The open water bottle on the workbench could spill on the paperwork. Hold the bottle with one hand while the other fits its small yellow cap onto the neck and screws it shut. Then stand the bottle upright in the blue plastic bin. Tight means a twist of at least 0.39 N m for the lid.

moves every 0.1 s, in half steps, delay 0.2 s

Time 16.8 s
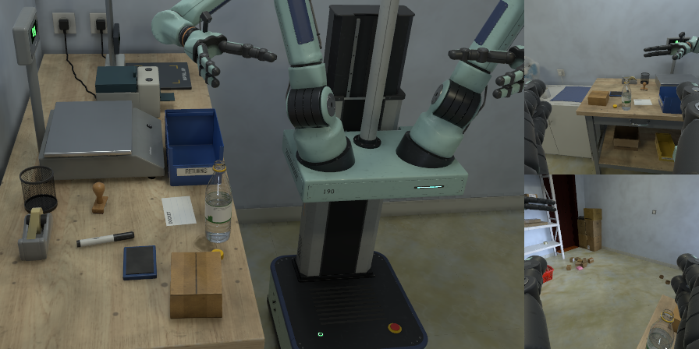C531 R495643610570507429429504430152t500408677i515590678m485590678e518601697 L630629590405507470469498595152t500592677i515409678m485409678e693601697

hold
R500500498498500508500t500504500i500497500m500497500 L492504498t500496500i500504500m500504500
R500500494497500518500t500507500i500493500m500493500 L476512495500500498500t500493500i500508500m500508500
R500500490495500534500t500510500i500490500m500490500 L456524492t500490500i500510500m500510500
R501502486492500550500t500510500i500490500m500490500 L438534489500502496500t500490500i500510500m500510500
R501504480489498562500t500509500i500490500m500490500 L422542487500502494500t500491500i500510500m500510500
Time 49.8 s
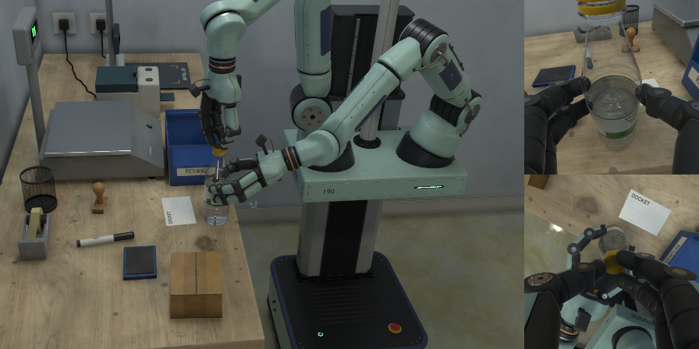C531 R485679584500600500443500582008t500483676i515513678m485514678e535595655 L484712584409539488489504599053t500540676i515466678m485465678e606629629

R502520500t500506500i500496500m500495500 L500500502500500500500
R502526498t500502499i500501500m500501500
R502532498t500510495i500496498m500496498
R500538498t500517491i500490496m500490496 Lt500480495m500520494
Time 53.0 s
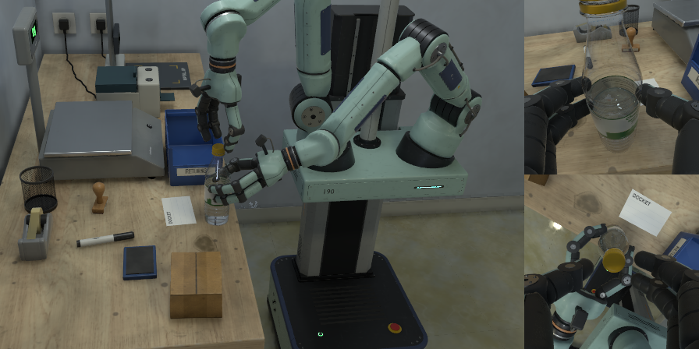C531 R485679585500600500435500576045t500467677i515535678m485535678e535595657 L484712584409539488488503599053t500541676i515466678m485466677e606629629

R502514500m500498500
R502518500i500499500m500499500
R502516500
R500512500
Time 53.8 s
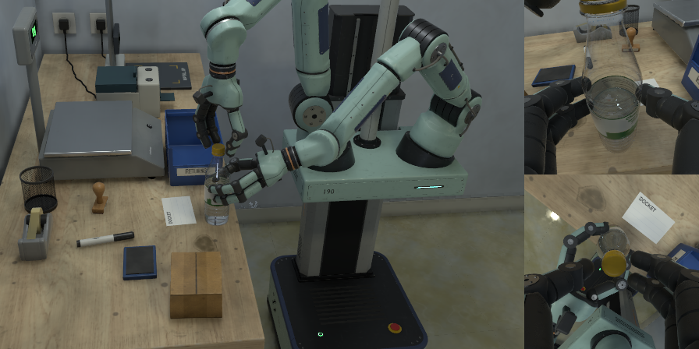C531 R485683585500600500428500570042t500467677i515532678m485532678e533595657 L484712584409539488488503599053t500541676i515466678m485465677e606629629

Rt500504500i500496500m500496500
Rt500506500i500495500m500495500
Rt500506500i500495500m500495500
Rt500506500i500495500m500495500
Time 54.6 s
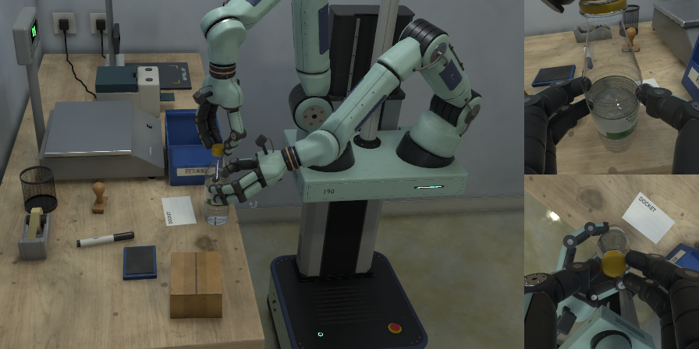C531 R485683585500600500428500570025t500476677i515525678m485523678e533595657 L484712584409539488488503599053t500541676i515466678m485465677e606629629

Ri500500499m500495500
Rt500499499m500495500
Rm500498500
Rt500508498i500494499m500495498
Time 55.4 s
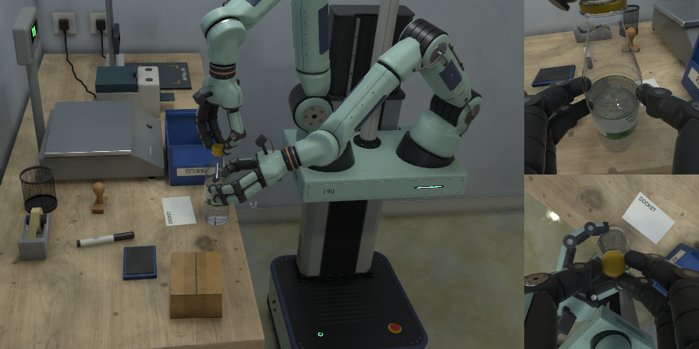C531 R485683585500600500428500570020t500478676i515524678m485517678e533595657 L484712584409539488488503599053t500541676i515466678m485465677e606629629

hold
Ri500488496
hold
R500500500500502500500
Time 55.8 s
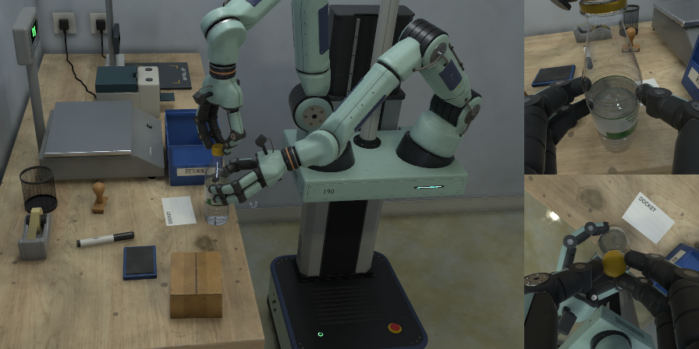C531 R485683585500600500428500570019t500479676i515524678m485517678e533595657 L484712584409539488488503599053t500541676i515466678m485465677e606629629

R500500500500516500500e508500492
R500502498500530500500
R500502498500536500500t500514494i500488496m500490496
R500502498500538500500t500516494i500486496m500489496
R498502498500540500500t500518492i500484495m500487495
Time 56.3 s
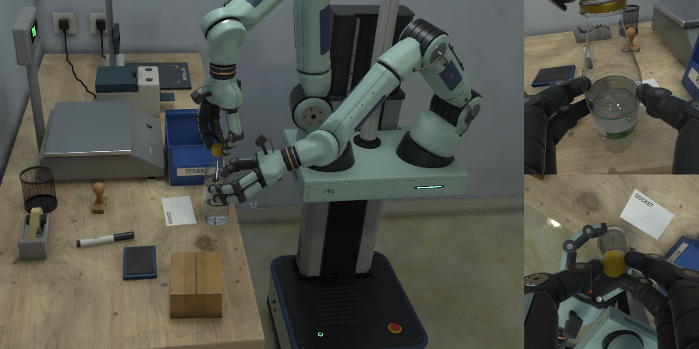C531 R485683585500600500439500579019t500479676i515524678m485516677e535595656 L484712584409539488489503599053t500541676i515466678m485465678e606629629

R498502498500536500500t500519492i500483494
R498502498500524500500
Ri500482494
hold
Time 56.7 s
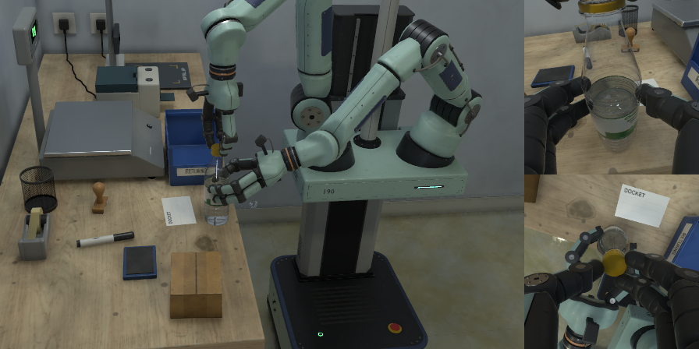C531 R485683584500600500461500592017t500480675i515524678m485515677e537595654 L484712584409539489489504599053t500540676i515466678m485465678e606629628

hold
R500500500t500509496i500490497m500496498
R500498500t500501500i500499500m500501500
Rt500499500i500501500
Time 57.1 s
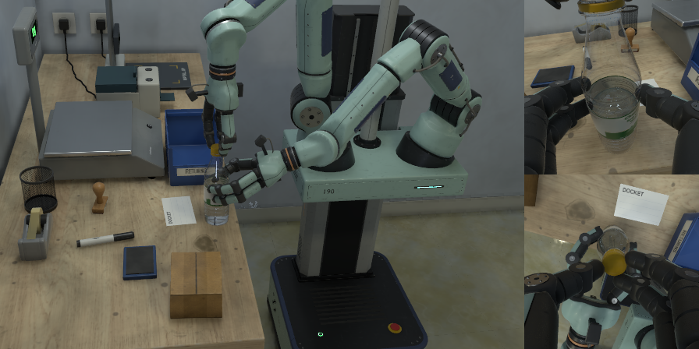C531 R485683584500600500462500593016t500480675i515525678m485513676e537595654 L484712584408539489489503599053t500540676i515466678m485465678e606629628

R498498500500498500500m500501500
R498498500500486500500t500499500i500500499m500501500
R500498502500470500500i500501500m500501500
R500500502500462500500t500495500i500504500m500506500
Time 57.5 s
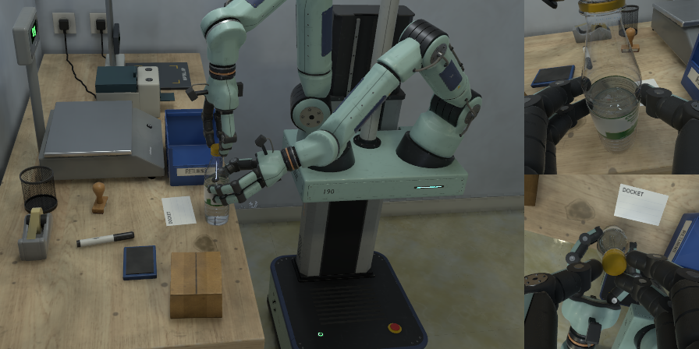C531 R485683584500600500459500591021t500478676i515527678m485515677e536595654 L484712584409539488489503599053t500540676i515466678m485465677e606629629

R500500502500462500500t500490500i500508500m500515501e492500506 Lm500517496
R500500502500462500500i500506500m500519501
R500500502500466500500t500495501i500503500m500513501
R500500502500480500500i500499500m500504501
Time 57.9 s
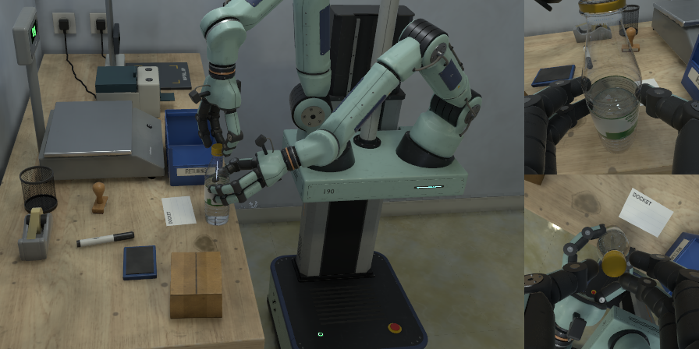C531 R484683585500600500435500576038t500469676i515533678m485527677e534595656 L484712584409539488488503599053t500541676i515466678m485465678e606629629

R500500500500492500500i500498500m500499500
Ri500497500m500498500
hold
Rm500499500
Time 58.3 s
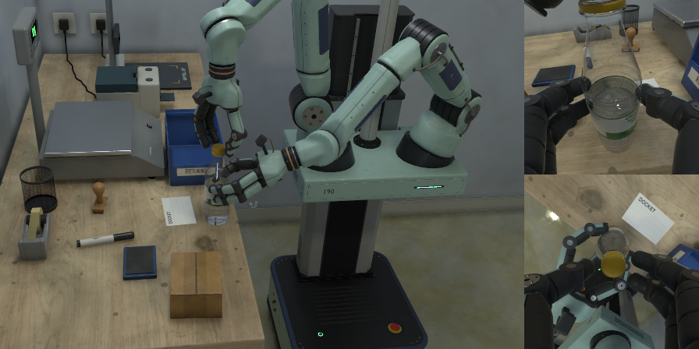C531 R485683585500600500428500569041t500468677i515532678m485532678e533595657 L484712584409539488488503599053t500541676i515466678m485465678e606629629

Rt500504500i500497500m500497500
Rt500506500i500495500m500495500
Ri500495500
Rt500506500i500495500m500495500
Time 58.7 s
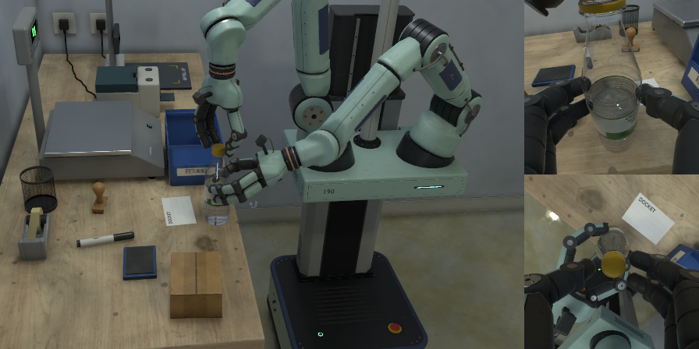C531 R484683585500600500428500569035t500471677i515529678m485529678e533595657 L484712584409539488488503599053t500541676i515466678m485465678e606629629

Rt500505500i500495500m500495500
Rt500505500i500495500m500495500
Rt500501500i500499500m500495500
Rm500495500
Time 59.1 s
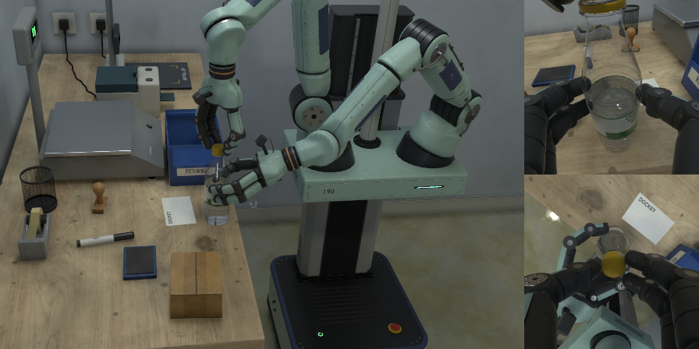C531 R484683585500600500428500570024t500476677i515524678m485523678e533595657 L484712584409539488488503599053t500541676i515466678m485465678e606629629

Rm500495500
Rm500495500
Rt500506498i500496499m500498499
Rt500514495i500490497m500493497
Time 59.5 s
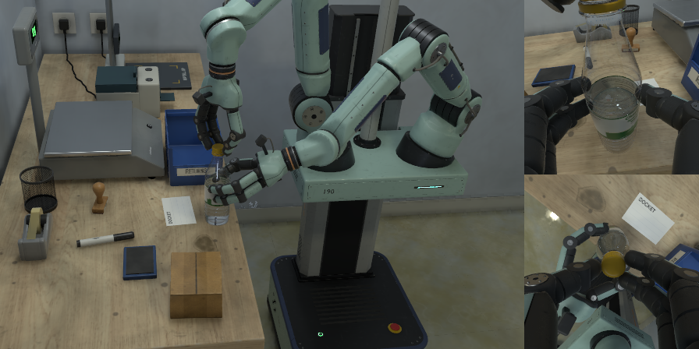C531 R484683585500600500428500570023t500476677i515525678m485519678e533595657 L484712584409539488488503599053t500541676i515466678m485465678e606629629

Rt500517494i500487496m500490496
Rt500516494
Ri500486495m500489496
Rt500516494
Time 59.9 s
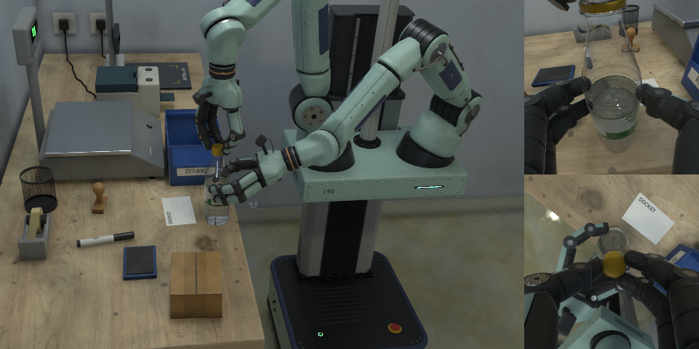C531 R484683585500600500428500569019t500479676i515524678m485518678e533595657 L484712584409539488489503599053t500541676i515466678m485465678e606629629

Ri500485495m500488496
hold
Rt500517493
R500500500500502500500i500485495m500488495
R500500500500514500500t500518493i500484495
R500502500500526500500m500487495
R500502500500534500500t500519492i500483494
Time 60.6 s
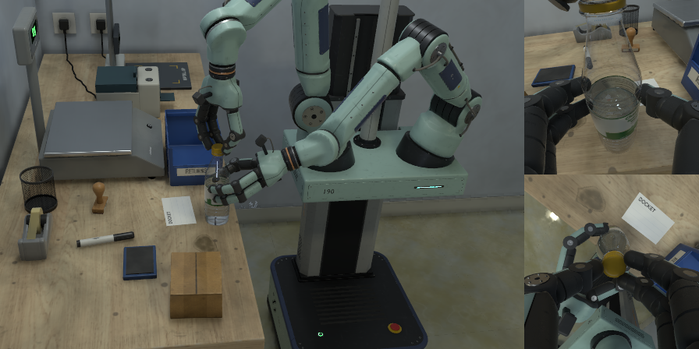C531 R484683585500600500431500572019t500479676i515523678m485517677e534595657 L484712584409539488489504599053t500541676i515466678m485465678e606629629

R500502500500536500500t500521491i500483494m500486494
R500502500500524500500
hold
hold
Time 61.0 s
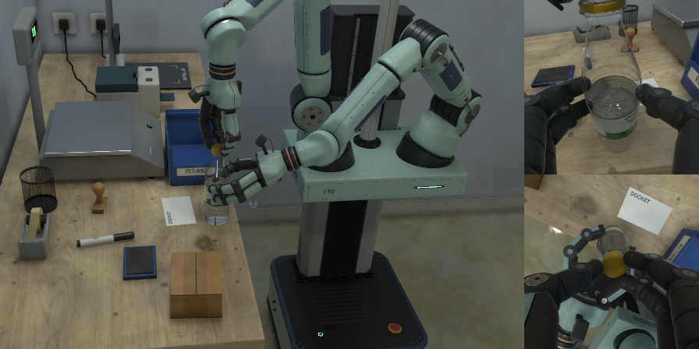C531 R485683584500600500447500585018t500479676i515523678m485517677e535595655 L484712584409539489489504599053t500540676i515466678m485465678e606629629

R498504500500518498500
R498504500500532498500
R498504500500538500500e517500485
R500504500500536500500i500481494m500489497
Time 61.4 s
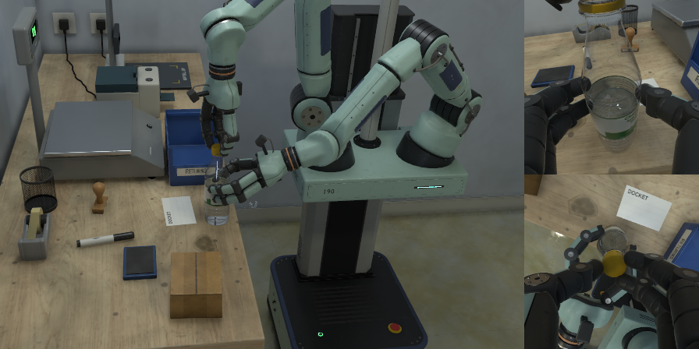C531 R485683584500600500457500590017t500479676i515524678m485515676e536595655 L484712584409539489489504599053t500540676i515466678m485465678e606629628

R500504500500524500500
Ri500479493m500492498
Li500517495
hold
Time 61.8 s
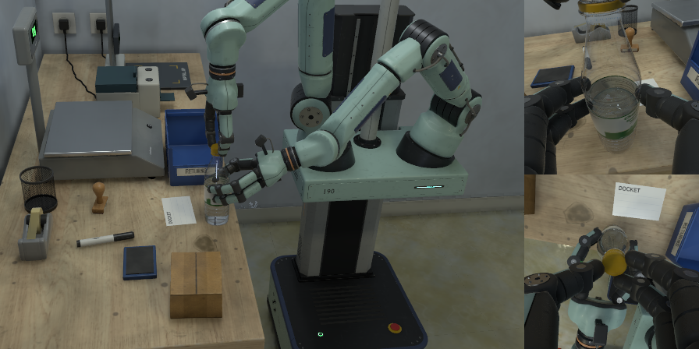C531 R485683584500600500472500596015t500480676i515525679m485512676e538595653 L484712584409539489490504599053t500540676i515466678m485465678e606629628

hold
R498502500t500510497i500488497m500497499
R498500500t500499500i500499500m500501500
Ri500501500
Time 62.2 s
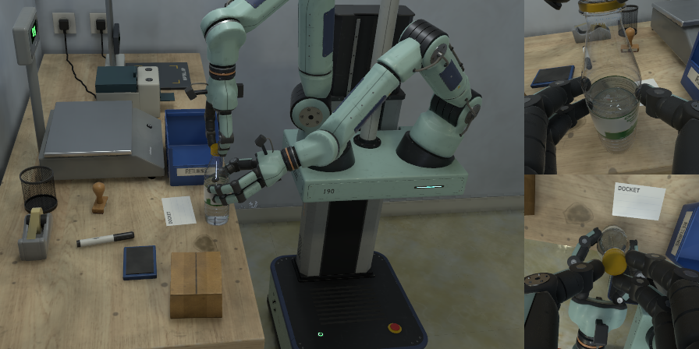C531 R485683584500600500472500596015t500480676i515525679m485512676e538595653 L484712584409539489489504599053t500540676i515466678m485465678e606629628

R498498502500500500500m500501500
R498496502500486500500t500500499i500501500m500501500
R498496500500472500500t500499500m500502500
R500496500500466500500t500496499i500504499m500506500
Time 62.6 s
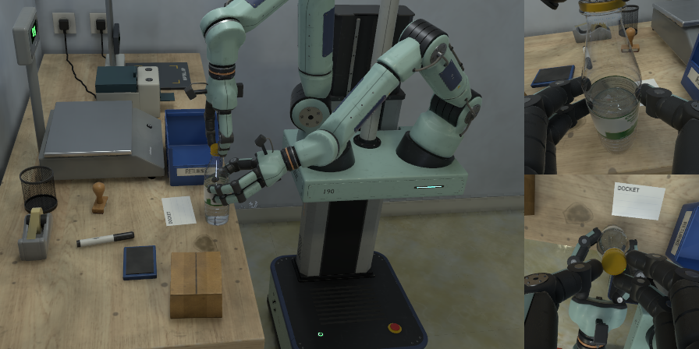C531 R485683584500600500471500596019t500478676i515527679m485513676e538595653 L484712584409539488489503599053t500540676i515466678m485465678e606629629

R500496500500464500500t500492500i500506499m500515501
R500496500500462500500i500505499m500518501
R500496500500462500500t500496501i500501500m500515502
R500496500500464500500i500498500m500505501
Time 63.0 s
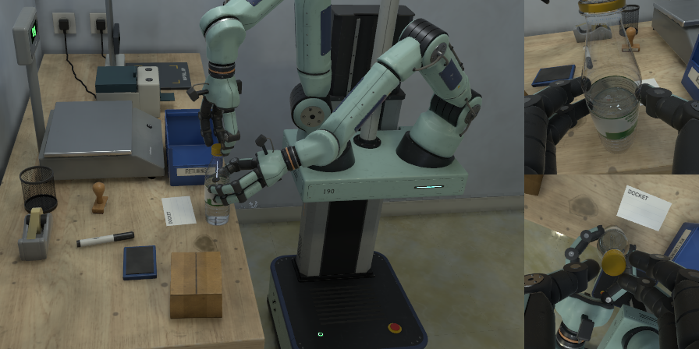C531 R484682584500600500445500583035t500471676i515532678m485525677e535595656 L484712584409539488488503599053t500540676i515466678m485465678e606629629

R502496502500470500500i500497500m500499501
R502498500500482500500i500497500m500497500
hold
hold
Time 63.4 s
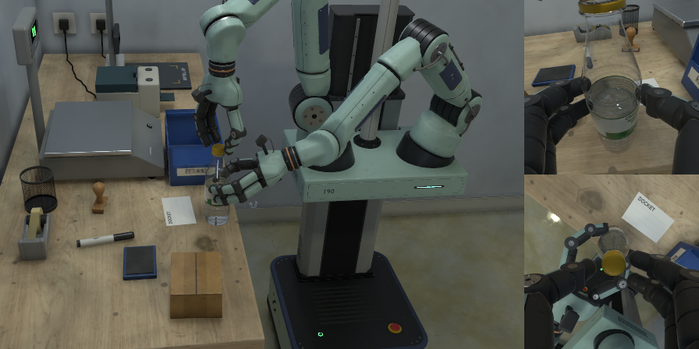C531 R485681585500600500429500570037t500470676i515530678m485530678e533595657 L484712584409539488488503599053t500540676i515466678m485465678e606629629

Rm500499500
hold
Rt500503500i500496500m500497500
R498500500t500505500i500495500m500495500
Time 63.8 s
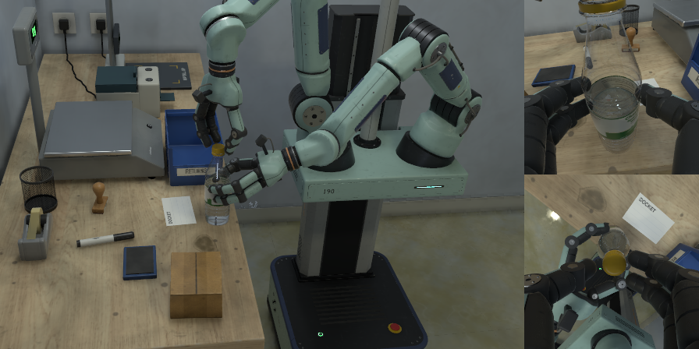C531 R485681584500600500428500570036t500470676i515529678m485529678e533595657 L484712584409539488488503599053t500540676i515466678m485465678e606629629

Ri500495500
Rt500505500i500495500m500495500
Rt500505500i500495500m500495500
Rt500505500i500499500m500495500
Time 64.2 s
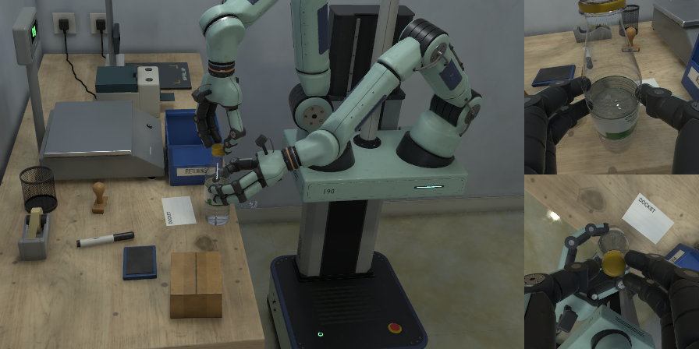C531 R484681584500600500428500570026t500475676i515524678m485524678e533595657 L484712584409539488488503599053t500540676i515466678m485465678e606629629

Rt500499500m500495500
Rt500499500m500495500
Rt500504498i500495498m500498499
Rt500513496i500490497m500494497
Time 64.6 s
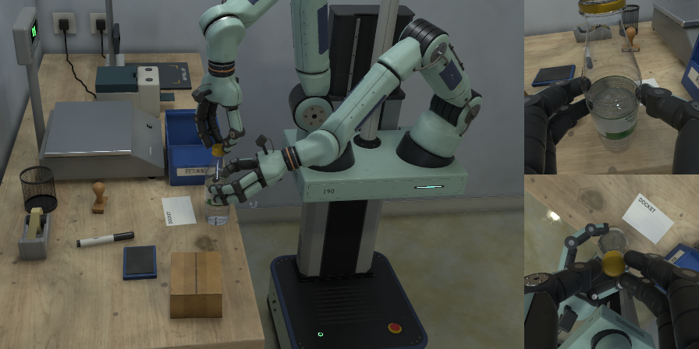C531 R484681584500600500428500570022t500476677i515523679m485519678e533595657 L484712584409539488488503599053t500540676i515466678m485465678e606629629

Rt500518494i500487496m500491496
Rt500514495i500489497
Rt500508497i500492497m500495498
Rt500503499i500494499m500498500
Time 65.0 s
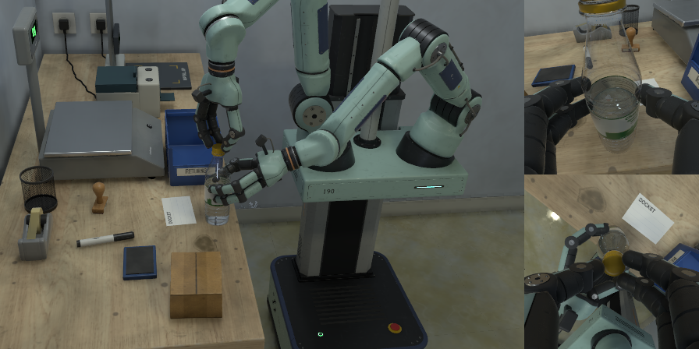C531 R484681584500600500428500570016t500481676i515522678m485518677e533595657 L484712584409539488489503599053t500540676i515466678m485465678e606629629

Rt500502499i500495499m500499500
hold
hold
hold
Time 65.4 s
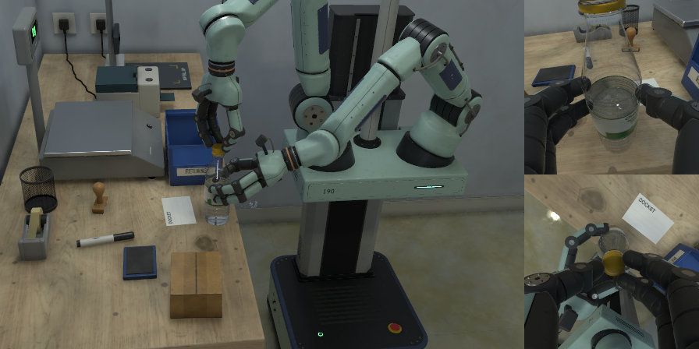C531 R484681584500600500428500570018t500479676i515522678m485518677e533595657 L484712584409539488488503599053t500540676i515466678m485465678e606629629

hold
hold
hold
hold
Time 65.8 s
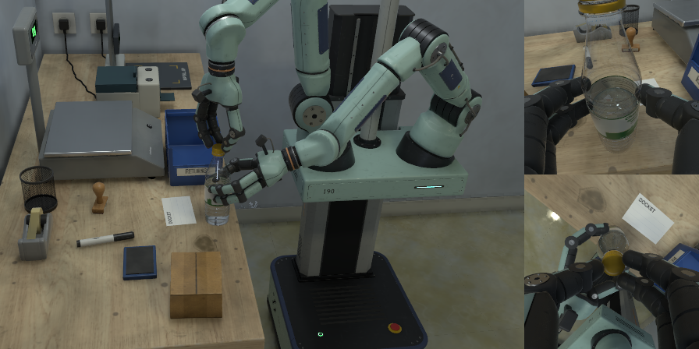C531 R484681584500600500428500570018t500479676i515522678m485518677e533595657 L484712584409539488488503599053t500540676i515466678m485465678e606629629

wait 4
R500504500
R500506500
R500508500
R500510500
R500510502
R500510502
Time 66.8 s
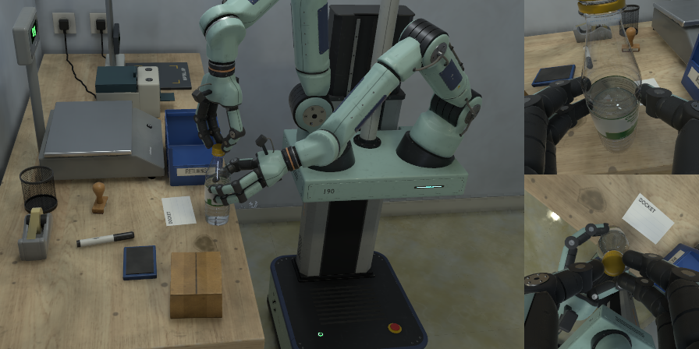C531 R484681584500600500428500570018t500479676i515522678m485518677e533595657 L484712584409539488488503599053t500540676i515466678m485465678e606629629

hold
hold
R500510500502512500500
R500510500502524500500
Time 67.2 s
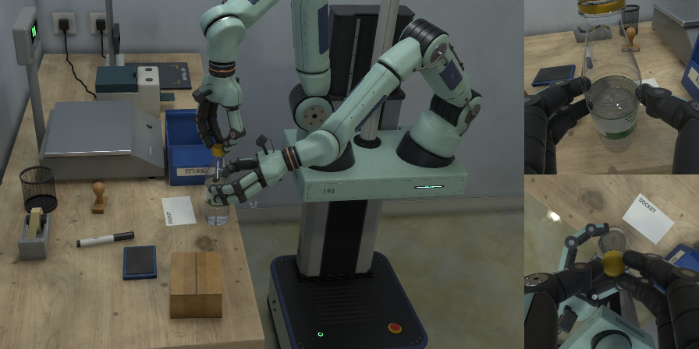C531 R485681584500600499428500570018t500479676i515522678m485518677e533595657 L484712584409539488488503599053t500540676i515466678m485465678e606629629

R498510500500530500500e510502488
R498512500500532500500e512502489
R500512500500532500500e510500488
R500510500500528498500
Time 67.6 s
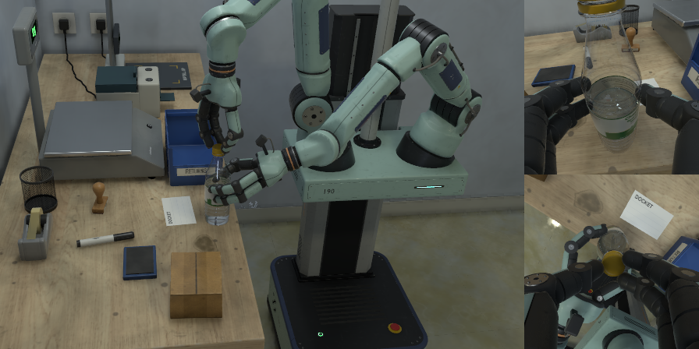C531 R484682584500600499441500580018t500479676i515521678m485519678e535595656 L484712584409539488489503599053t500540676i515466678m485465678e606629629

R500510500500518498500
hold
R500510502502504500500t500506499i500496499m500494499
hold
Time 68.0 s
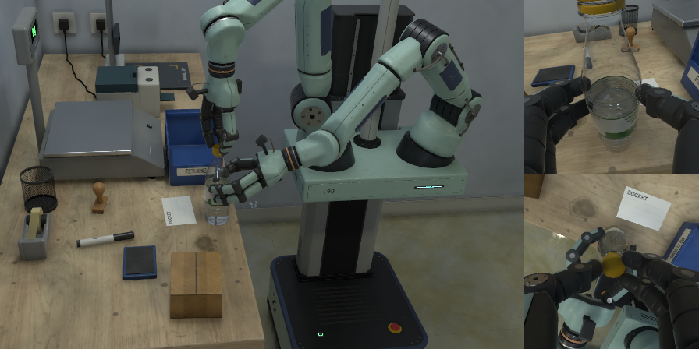C531 R484682584500600499454501589019t500478676i515521678m485520678e536595655 L484712584409539489489503599053t500540676i515466678m485465678e606629628

Rt500507498i500495498m500493498
R502510502500508500500
R502510502500518500500t500509497i500494498m500492497
R502510502500526498500
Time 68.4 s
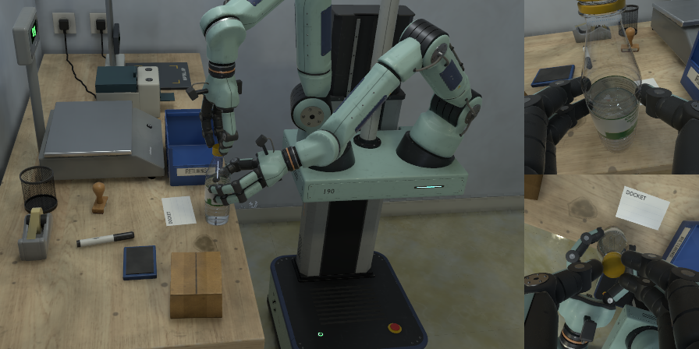C531 R484682584500600500455500589019t500478676i515520677m485520678e536595654 L484712584409539489489503599053t500540676i515466678m485465678e606629628

R502510502500530498500
R504510502500524500500
R504510502502514500500t500510497m500489497
Rt500511497i500494499
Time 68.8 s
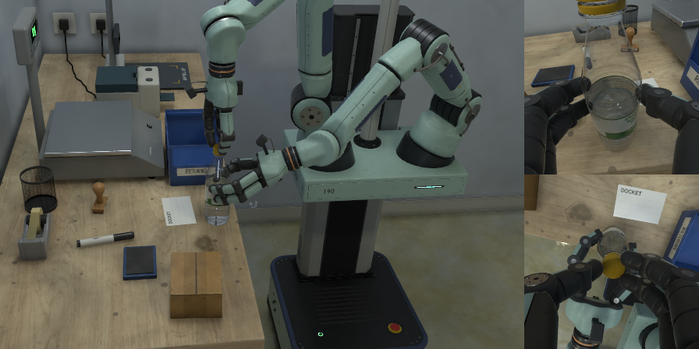C531 R484682584500600499471500596019t500478676i515520677m485521678e539595653 L484712584409539489489504599053t500540676i515466678m485465678e607629629

R500510500t500512496m500488496
R502510500500502498500t500513496i500493498
R502510502500504498500
R502510502500514498500t500514495i500491498m500487496
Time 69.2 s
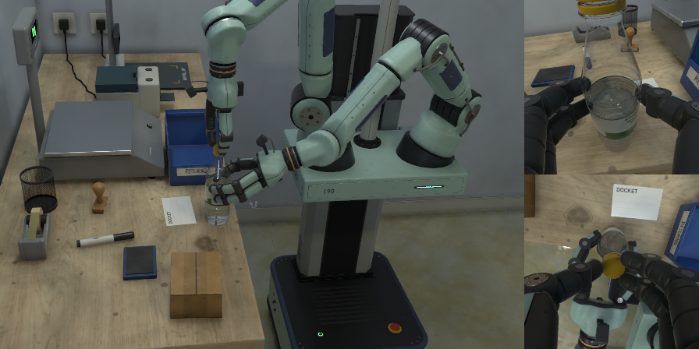C531 R485682584499600500473500596019t500479676i515520677m485521678e538595653 L485712584409539489489504599053t500540676i515466678m485465678e607629628

R502510502500524498500
R504510500500530500500
R504510500500530500500t500515495m500486496
R504510502502520498500
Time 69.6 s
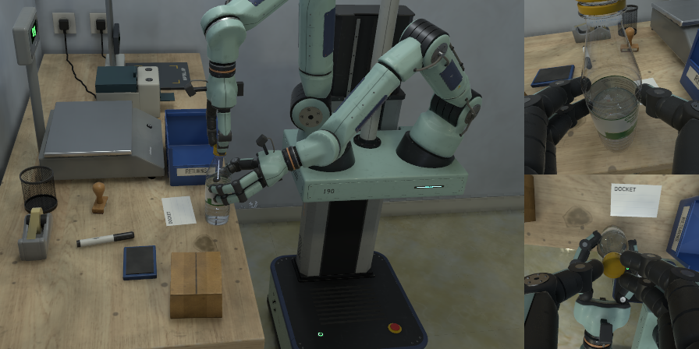C531 R485682584500600499481500598018t500479676i515519677m485521678e539595652 L485712584409539489489504599053t500540676i515466678m485465678e607629628

hold
Ri500495498m500484494
R504512500
hold
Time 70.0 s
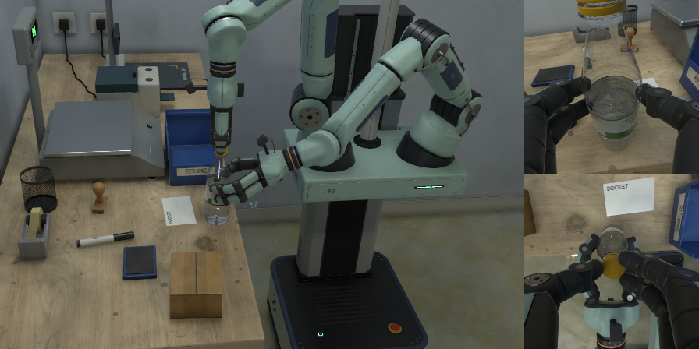C531 R485681584499600500494500600017t500479676i515517677m485521678e541595651 L485712584408539489489504599052t500540676i515466678m485465678e607629628

Rt500507498i500497500m500492498
R502508502t500501500i500500501m500500501 Lt500479495m500516497
Rt500499500m500501500
R504506500i500501500
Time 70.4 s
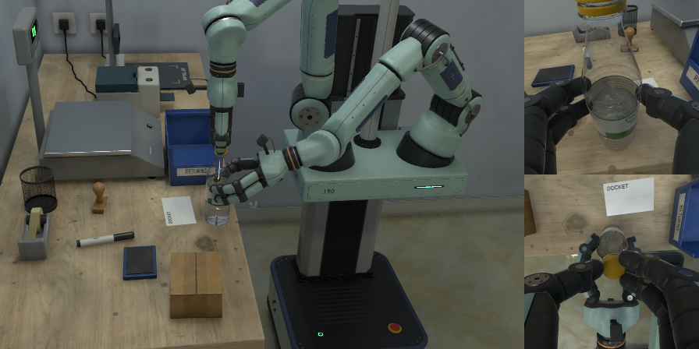C531 R485682584500600500494500600018t500479676i515517676m485521678e541595651 L485712584408539489489504599052t500540676i515466678m485465678e607629628

R504506500498498504500t500500499m500501500
R506508500496492512500t500500499i500502500m500501500
R508514502493484524500t500496500i500507501m500505500
R510518504489476536500t500491500i500514501m500509499
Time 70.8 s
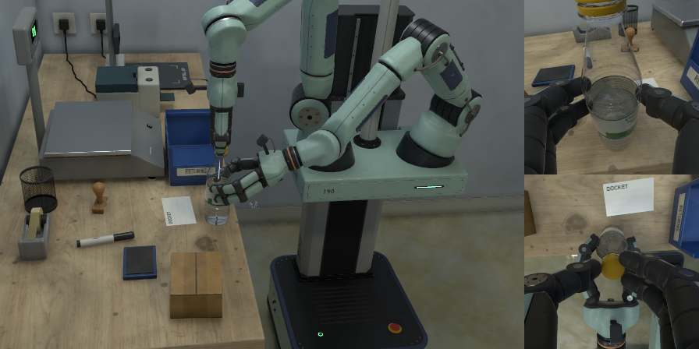C531 R485682584497600499492501600021t500476676i515518676m485524678e544595652 L485712584409539488489504599053t500540676i515466678m485465678e607629629

R510520504488472542500t500487500i500518501m500510499
R510516504490470546500t500490500i500514501m500507500
R508514504492474542500t500496500i500505500m500503500
R504510504495482532500t500501500i500499500
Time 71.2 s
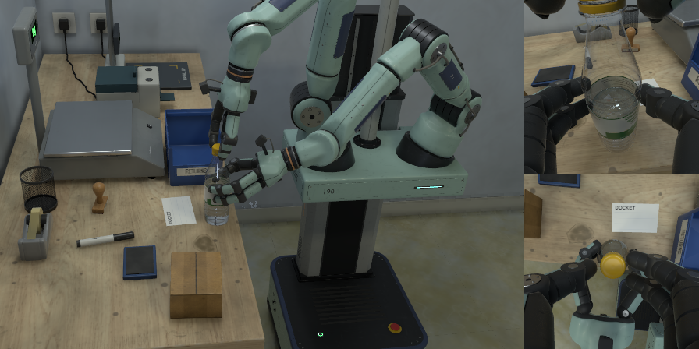C531 R486685585473596489474504597044t500466676i515533678m485532678e563595658 L484712584409539488489503599053t500540676i515466678m485465678e606629629

R502506502497490520500
R502504500500494508500
hold
hold
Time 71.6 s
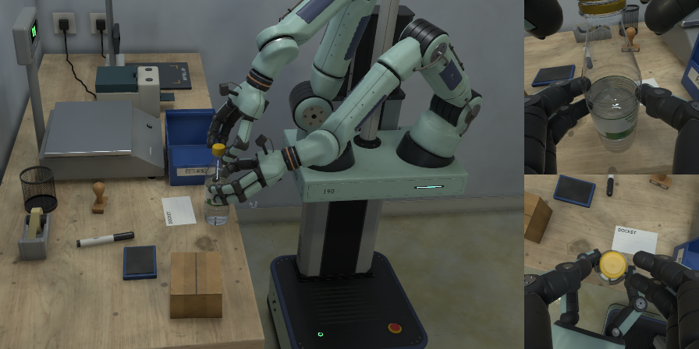C531 R486687585457588482463500593046t500465676i515534678m485534678e572597660 L484712584409539488489504599053t500540676i515466678m485465678e606629629

R496502498i500499500m500499500
R492502498t500504500i500496500m500496500
R492502498
Rt500504500i500496500m500496500
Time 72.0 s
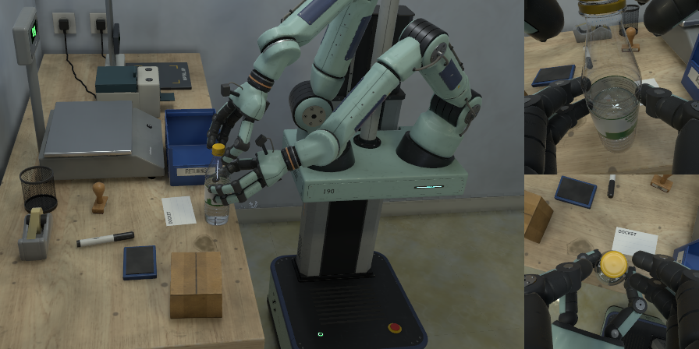C531 R486687585457588482462500593045t500465676i515534678m485533678e571597660 L484712584409539488488504599053t500540676i515466678m485465678e606629629

Rt500504500i500496500m500496500
Rt500504500i500496500m500496500
Rt500504500i500496500m500496500
Rt500504500i500496500m500496500
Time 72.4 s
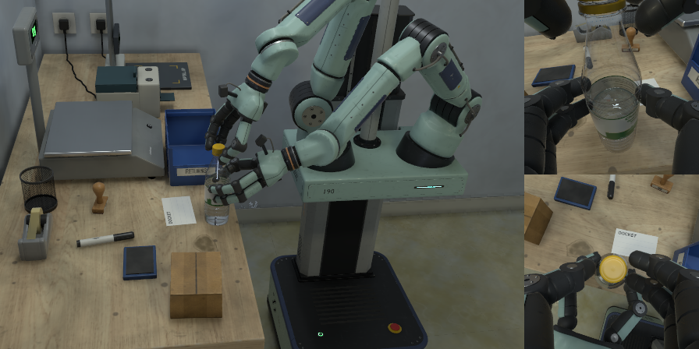C531 R485687584457588482462500593035t500471676i515529678m485528678e571597660 L484712584409539488488503599053t500540676i515466678m485465678e606629629

Rt500504500i500496500m500496500
Ri500496500m500496500
Rt500504500i500496500m500496500
Ri500496500m500496500
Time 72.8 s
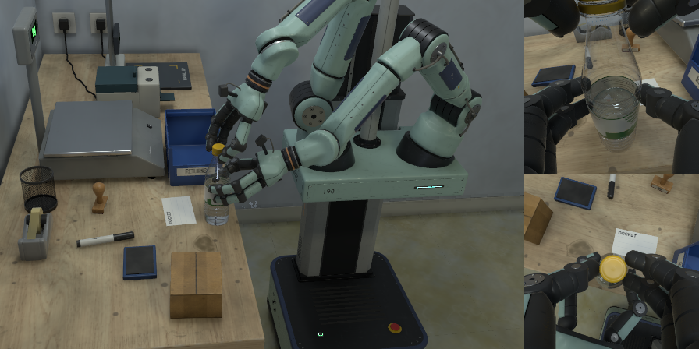C531 R485687584457588482462500593025t500475676i515524678m485524678e571597660 L484712584409539488488503599053t500540676i515466678m485465678e606629629

Rt500499500i500501500m500496500
Rm500496500
Rt500498500m500496500
Rt500504499i500497499m500499499
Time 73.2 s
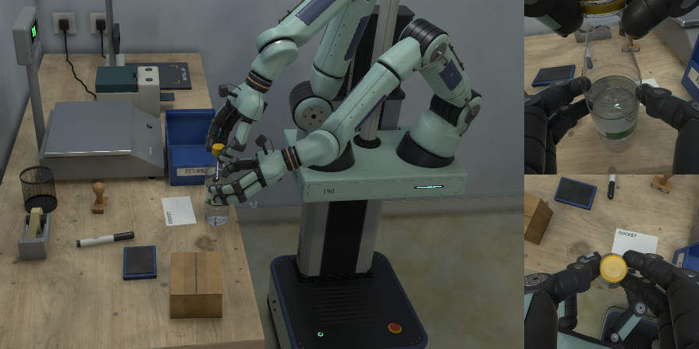C531 R485687585457588482462500593022t500476676i515523678m485520678e571597660 L484712584409539488488503599053t500540676i515466678m485465678e606629629

Rt500510497i500492498m500495498
Rt500515495i500488497m500491496
Rt500511497i500491498m500492498 Lt500489498i500509498m500508499
R502498500t500511496i500490497m500491497 L502500500t500499500i500500501m500501500
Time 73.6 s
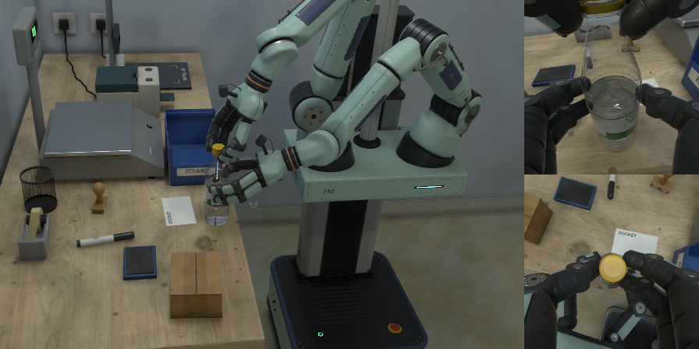C531 R485688585457588482462500593019t500478676i515521677m485518677e571597660 L484712584409539488488503599053t500540676i515466678m485465678e606629629

R502496500 Lt500501500i500499500m500499500
R500496500t500512496i500489497m500491497 L502500500
R500494500 L510496502t500500499i500500499m500499500
R500494500t500514495i500488496m500489496 L526488505i500500499
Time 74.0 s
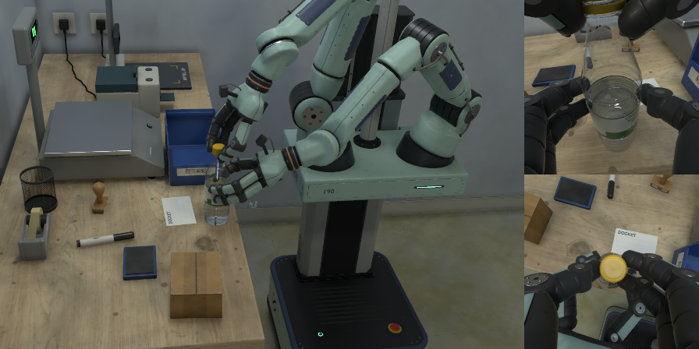C531 R485687585457588482462500593018t500479676i515521678m485517677e571597660 L484712584409539488488504599057t500543676i515464679m485463678e606629629

R500488502t500515494i500487495 L544480506t500504500i500496500m500496500
R498478508 L560472506t500509500i500489499m500489499
R493464514500502500500t500517493i500485494m500488495 L566472509t500514500i500484499m500487499
R489448522i500485494m500487495 L568472511i500486500m500487500
